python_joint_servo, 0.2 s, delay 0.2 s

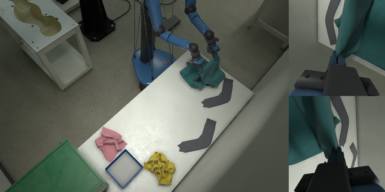R joints -10 12 91 -8 -63 -79, 645 -146 1006, 64 -1 -77, 77 -1 64, 7. L joints -22 16 85 -15 -63 -67, 645 46 1006, 65 -1 -76, -76 1 -65, 8. Torso joints 829. Base. Camera 987 -1176 2513, -30 32 -90, 68 73 3
right.servo_j([-0.171, 0.203, 1.584, -0.137, -1.101, -1.371])
right.gripper.move(0.007)
left.servo_j([-0.378, 0.274, 1.483, -0.261, -1.101, -1.164])
left.gripper.move(0.008)
torso.move(0.829)
base.move(0.000, 0.000, 0.000)

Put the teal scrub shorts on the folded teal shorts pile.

right.servo_j([-0.188, 0.079, 1.621, -0.170, -0.956, -1.326])
right.gripper.move(0.004)
left.servo_j([-0.415, 0.158, 1.518, -0.334, -0.980, -1.079])
left.gripper.move(0.006)
